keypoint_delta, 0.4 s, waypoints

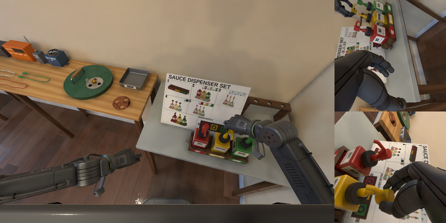R 276 546 288, 23 92 31, -81 1 58, 18, tips 12 23 104, 20 54 105, 5 54 105, -9 36 47, -18 35 43. L -160 617 186, -11 91 41, -97 0 -26, 50, tips 12 -8 105, 20 -70 105, 5 -71 105, -8 -34 55, -18 -33 50. Base. Head 0 55. Camera 769, 0 82 57, 100 0 0

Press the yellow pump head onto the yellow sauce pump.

R496504500485501509508500491t503523492i498490497m500491496r500499500l500500500 L500500500495500498504500500t500500500i500500500m500500500r500500500l501500499 B500500500
